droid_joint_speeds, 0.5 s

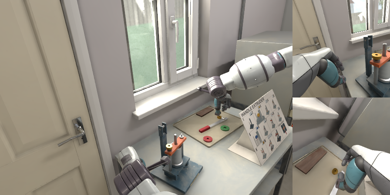R joints 60 72 -63 81 48 -91 133, 535 -755 49, -2 -3 -100, -47 -88 4, 15, tips 25 33 133, 26 83 135, 9 54 93. L joints 67 13 -53 70 63 -37 1, 834 -164 116, 0 -48 -88, -79 54 -30, 20, tips 22 -38 153, 30 -78 154, 6 -78 155. Torso joints 491. Base. Camera 575 329 663, 34 -84 -42, -94 -33 -9

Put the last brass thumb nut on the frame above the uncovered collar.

[-0.01, -0.03, 0.00, -0.06, 0.00, 0.01, 0.00, 0.87, 0.000, 0.000, 0.000, 0.000, 0.000, 0.000, 0.000, 0.000, 0.000, 0.00, 0.00, 0.00, 0.00, 0.00, 0.00, 0.00, 0.84, 0.000, 0.000, 0.000, 0.000, 0.000, 0.000, 0.000, 0.000, 0.000, 0.000, 0.000, 0.000, 0.000]
